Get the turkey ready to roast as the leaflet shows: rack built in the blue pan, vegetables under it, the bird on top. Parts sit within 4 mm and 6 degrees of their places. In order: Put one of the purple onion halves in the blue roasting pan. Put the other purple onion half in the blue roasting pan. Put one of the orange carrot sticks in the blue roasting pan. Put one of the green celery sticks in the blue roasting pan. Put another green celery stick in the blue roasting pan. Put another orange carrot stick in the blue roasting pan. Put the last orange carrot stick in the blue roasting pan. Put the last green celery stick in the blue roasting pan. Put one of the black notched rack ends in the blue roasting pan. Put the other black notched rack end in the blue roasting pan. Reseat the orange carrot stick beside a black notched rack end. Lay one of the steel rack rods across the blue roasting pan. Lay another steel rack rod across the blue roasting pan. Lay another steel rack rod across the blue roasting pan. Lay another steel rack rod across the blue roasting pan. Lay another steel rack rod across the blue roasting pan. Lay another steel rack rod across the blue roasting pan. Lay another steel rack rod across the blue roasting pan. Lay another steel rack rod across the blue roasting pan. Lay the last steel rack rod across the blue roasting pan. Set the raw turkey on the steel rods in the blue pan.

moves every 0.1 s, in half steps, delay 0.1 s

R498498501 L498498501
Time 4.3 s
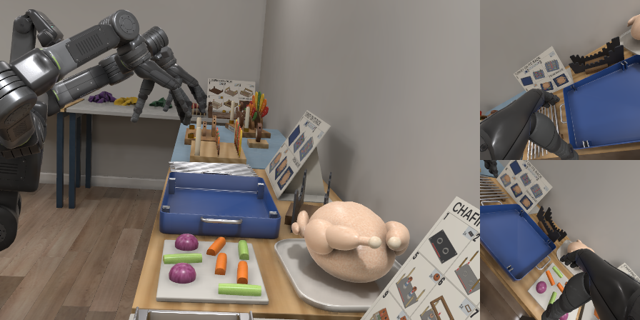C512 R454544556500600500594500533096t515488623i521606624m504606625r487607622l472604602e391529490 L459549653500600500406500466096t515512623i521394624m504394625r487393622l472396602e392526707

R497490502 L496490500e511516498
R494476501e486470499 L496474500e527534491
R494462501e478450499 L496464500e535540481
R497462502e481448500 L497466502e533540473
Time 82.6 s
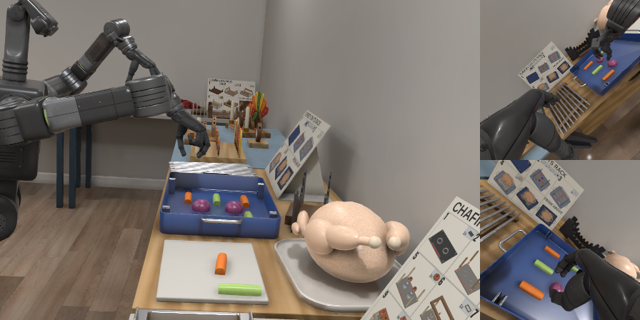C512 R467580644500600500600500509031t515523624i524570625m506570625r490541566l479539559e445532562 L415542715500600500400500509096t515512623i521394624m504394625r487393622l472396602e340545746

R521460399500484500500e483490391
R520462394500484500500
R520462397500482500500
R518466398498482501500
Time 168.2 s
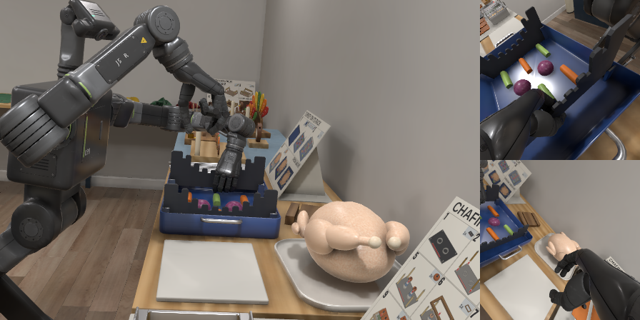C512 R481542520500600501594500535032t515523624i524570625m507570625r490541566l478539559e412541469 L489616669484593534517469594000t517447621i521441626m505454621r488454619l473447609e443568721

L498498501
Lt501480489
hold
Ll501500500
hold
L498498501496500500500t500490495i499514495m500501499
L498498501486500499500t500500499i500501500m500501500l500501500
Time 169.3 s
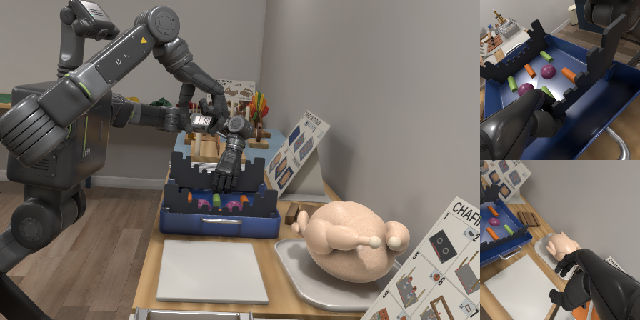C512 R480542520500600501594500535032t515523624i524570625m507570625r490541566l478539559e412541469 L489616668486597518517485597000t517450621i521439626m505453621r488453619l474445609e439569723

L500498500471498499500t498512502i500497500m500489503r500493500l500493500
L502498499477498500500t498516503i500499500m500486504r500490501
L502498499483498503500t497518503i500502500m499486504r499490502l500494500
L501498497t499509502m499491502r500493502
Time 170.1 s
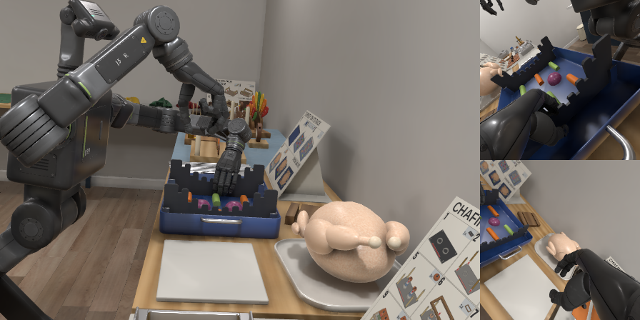C512 R480542520500600501594500535032t515523624i524570625m507570625r490541566l478539559e412541469 L489616666487599498516504599015t515467624i521439626m504437626r488438621l472437609e435571725

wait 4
L500498500
hold
hold
hold
L500492500e499490503
L500484500
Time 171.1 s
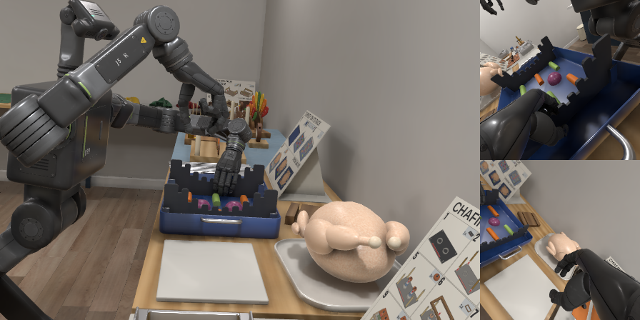C512 R480542520500600501594500535032t515523624i524570625m507570625r490541566l478539559e412541469 L489616666487599498516504599013t515467624i521439626m504439626r488438621l472437609e435571725

L498468501
L497454499t500501501i500499500m500499500r500499500l500498500
L497434499
L498416501t500501500
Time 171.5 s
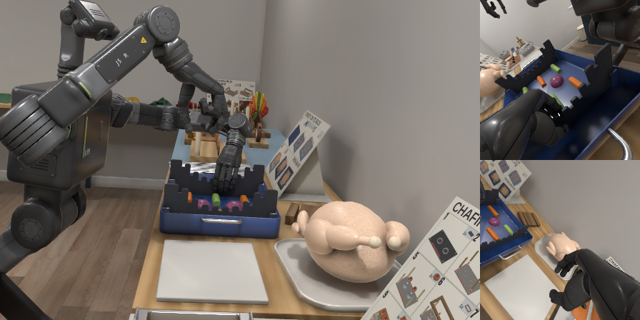C512 R480542520500600501594500535032t515523624i524570625m507570625r490541566l478539559e412541469 L489611666487599498516504599014t515467624i521439626m504439626r488438621l472437609e435568726

L499404505
L498398508
L496402512500500500500
L497414514e506472499
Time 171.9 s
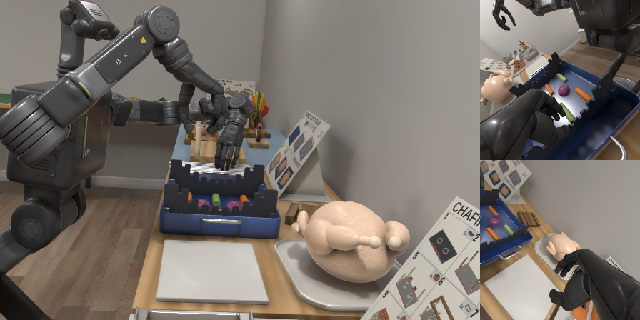C512 R480542520500600501594500535032t515523624i524570625m507570625r490541566l478539559e412541469 L489592667487599498516504599015t515468624i521438626m504438626r488437621l472435609e437563725

L497436511
L497458507
L498480501
L498492501
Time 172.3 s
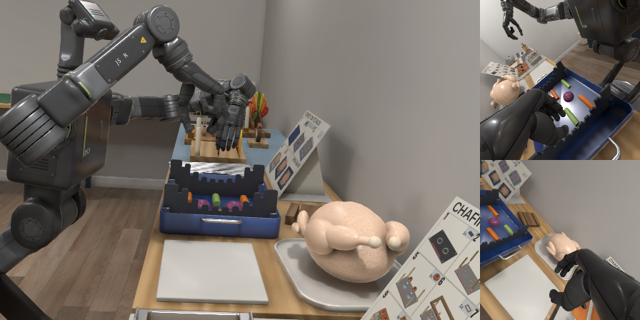C512 R480542520500600501594500535032t515523624i524570625m507570625r490541566l478539559e412541469 L489578670487599498516504599016t515468624i521438626m504438626r488437621l472435609e439559725

hold
hold
hold
R499504514500502500500t500497500i500504500m500504500 L500494500500494500500
R504514533 L499486498502488499500
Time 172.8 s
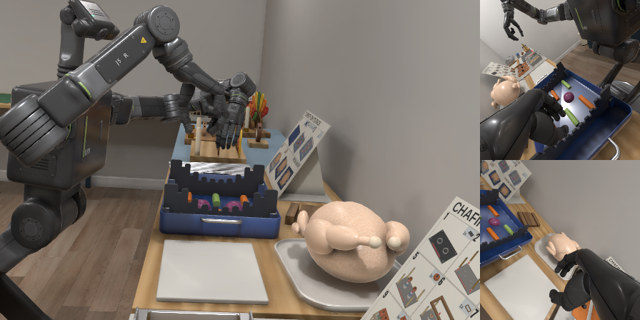C512 R480542520500600501594500535032t515523624i524570625m507570625r490541566l478539559e412541469 L489578670487599498516504599016t515468624i521438626m504438626r488437621l472435609e439559725

R507528561500504500500 L501474497502478496500
R510538585500508500500 L501466495502468496500
R511544599500510500500 L501460495502462496500
R512548605500510500500 L501458495502462496500
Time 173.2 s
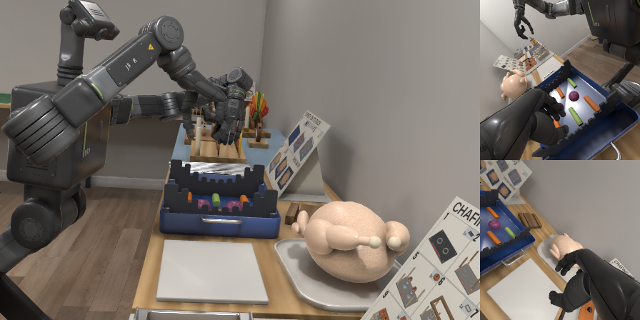C512 R482547531500600501595500532039t515520624i524574625m507574625r490541566l478539559e418541471 L489573669489599498502502600016t515468624i521438626m504438626r488437621l472435609e437557726

R511550608500510500500e567488541 L501456495502460496500
R513548607499510498500e572486550 L501458495502460496500
R513548607499510498500e577486561 L500456493502460496500
R511550608502510499500 L502456492502460496500
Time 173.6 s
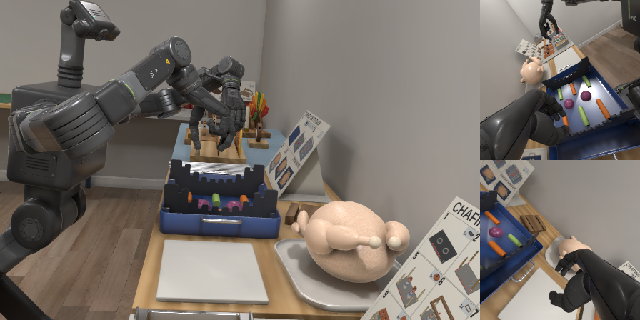C512 R485558553500600500597500525039t515520624i524574625m507574625r490541566l478539559e432538480 L490565668492600497473501596016t515468624i521438626m504438626r488437621l472435609e433554728

R512550605502510499500 L500458493502460496500
R512548605502510499500 L500456493504460495500
R512548605500510500500 L500456493504460495500
R512550605500510500500e564500599 L502458492502460496500
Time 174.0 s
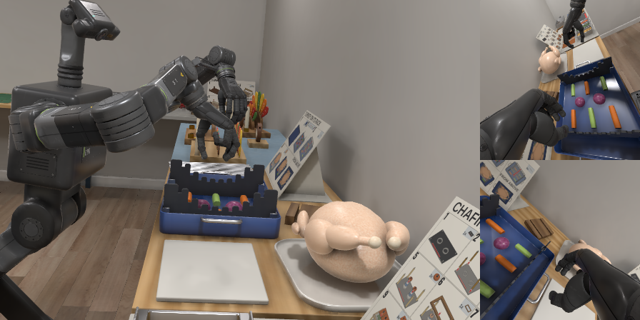C512 R488568576500600500598500518039t515520624i524574625m507574625r490541566l478539559e448538495 L491557667495600497447500585016t515468624i521438626m504438626r488437621l472435609e432551729

R511550603500510500500e556502600 L502458492502462496500e503476498
R510552601501510497500 L501456490503462498500
R508562586501510497500 L498456489505462497500
R506574569502508499500 L499462491502464496500
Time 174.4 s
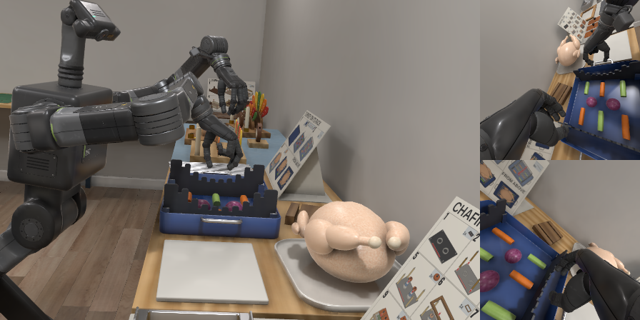C512 R491579598500600500599500511039t515520624i524574625m507574625r490541566l478539559e460539516 L492548666498600498426500567016t515468624i521438626m504438626r488437621l472435609e433546728

R504590542 L500470493502472496500
R500592519e511548522 L500480493502482499500
R498576504e504536511 L499488494
R497550499
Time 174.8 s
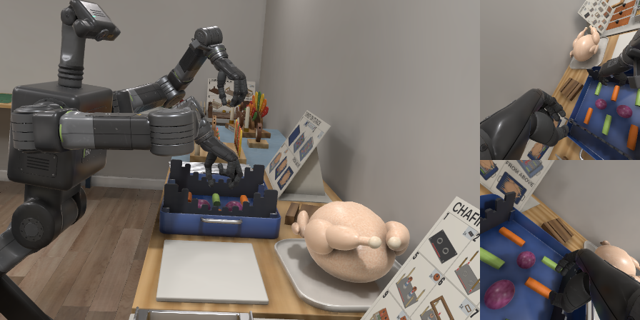C512 R492597608499600500600501507039t515520624i524574625m507574625r490541566l478539559e464548526 L492542665500600500414500550016t515468624i521438626m504438626r488437621l472435609e436543726

R499524498
hold
hold
hold
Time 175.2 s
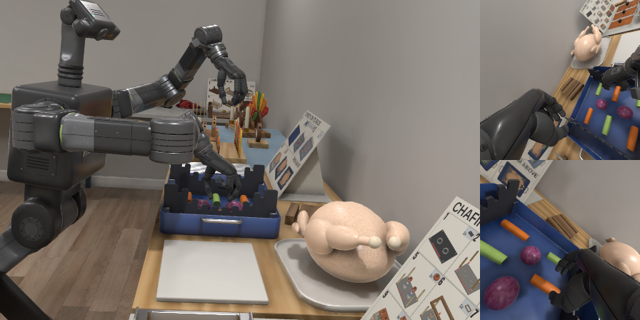C512 R492604608500600500600500507039t515520624i524574625m507574625r490541566l478539559e465551527 L492542665500600500413500550016t515468624i521438626m504438626r488437621l472435609e436542725

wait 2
R498496497
R497496495 L495498496
R497498495
R498498497
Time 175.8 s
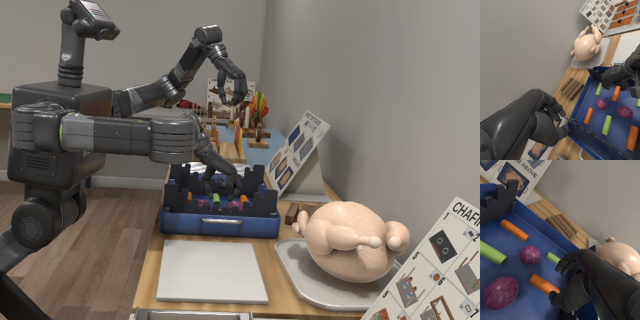C512 R492604608500600500600500507039t515520624i524574625m507574625r490541566l478539559e465551526 L492542664500600500413500550016t515468624i521438626m504438626r488437621l472435609e436542725

hold
hold
R498508501
R498520501
R497534502500498500500
